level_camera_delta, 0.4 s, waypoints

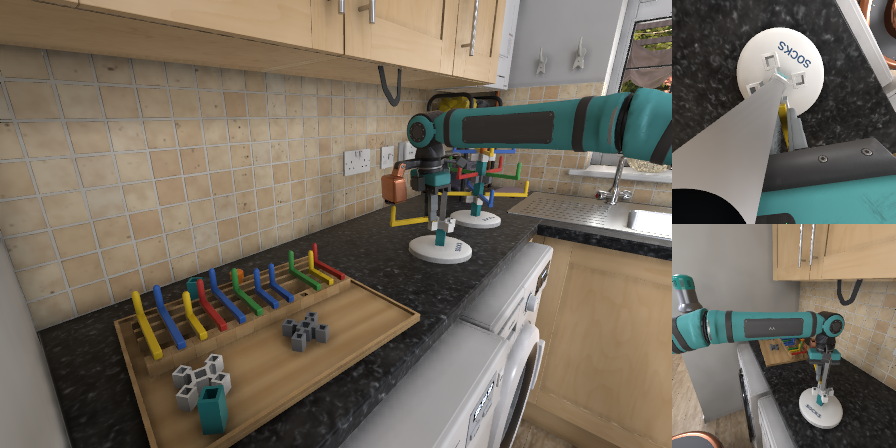R 249 251 819, 10 99 4, 34 0 -94, 11. Base. Camera 363, -1 31 95, 100 2 0

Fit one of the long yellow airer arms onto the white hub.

R500503500500500500490 B500500500
